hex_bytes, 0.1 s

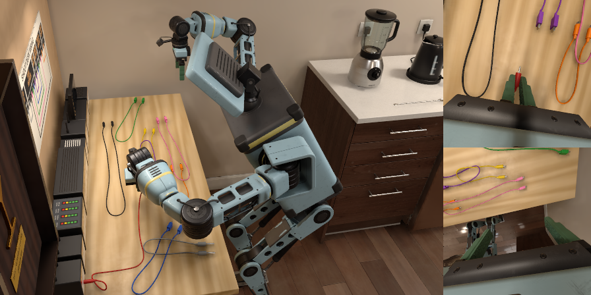R -144 899 1778, 0 100 0, -22 0 98, 110. L -250 1121 1246, -8 93 36, 98 0 22, 11. Base. Camera 1184, 3 59 80, 100 -5 0

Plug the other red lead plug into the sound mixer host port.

8008008008008008000007D677D77D8677FE6DDFFF800800800
